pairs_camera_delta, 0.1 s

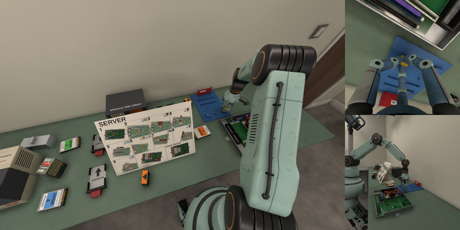R 355 -45 854, 0 62 79, -97 19 -15, 4, tips 0 -9 145, 9 4 146, -10 5 146. Base. Camera 695, 0 -61 -79

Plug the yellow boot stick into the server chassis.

position x=+1 y=-2 z=-3 grip=+15 thumb thumb_x=+0 thumb_y=+19 thumb_z=-12 index index_x=-29 index_y=-15 index_z=-23 middle middle_x=+28 middle_y=-15 middle_z=-22 | base forward=+0 left=+0 turn_left=+0.0
